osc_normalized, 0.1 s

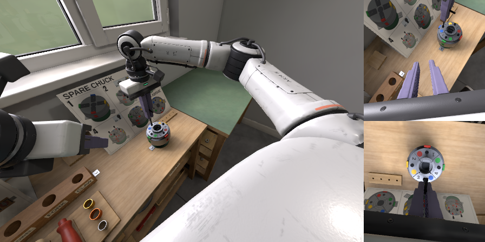R 531 -145 156, 2 1 -100, -26 97 0, 5. L 407 35 242, 47 -27 -84, -50 -87 0, 23. Base. Camera 137 -45 504, 58 -40 -71, -56 -83 0

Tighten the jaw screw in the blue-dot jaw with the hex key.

[0.000, 0.000, 0.000, 0.000, 0.000, 0.000, 1.00, 0.000, 0.000, 0.000, 0.000, 0.000, 0.000, 0.65, 0.000, 0.000, 0.000]
